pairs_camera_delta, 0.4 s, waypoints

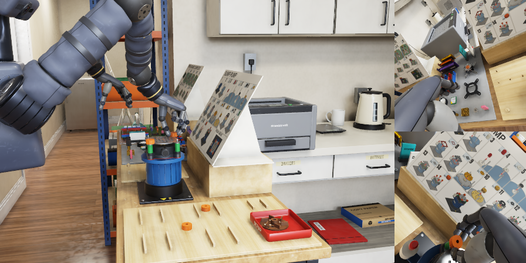R -77 1 1263, 4 97 22, 91 -13 39, 18, tips 14 29 124, 24 63 125, 6 61 125, -10 43 56, -22 42 50. L -319 -99 1525, 1 98 20, -85 12 -52, 96, tips 15 12 123, 21 -106 124, 4 -106 125, -13 -107 122, -28 -104 102. Base. Camera 446, -1 -98 -20

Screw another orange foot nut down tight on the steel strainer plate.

R: position x=-1 y=+0 z=+2 rotation rx=+0.5 ry=+51.5 rz=+10.2 grip=-15 thumb thumb_x=+6 thumb_y=+12 thumb_z=-3 index index_x=-1 index_y=-7 index_z=-2 middle middle_x=+0 middle_y=-5 middle_z=-2 ring ring_x=+0 ring_y=+0 ring_z=+0 little little_x=+1 little_y=-1 little_z=+1 | L: position x=+1 y=+0 z=+1 rotation rx=-0.1 ry=+0.0 rz=+0.0 | base forward=+0 left=+0 turn_left=+0.0
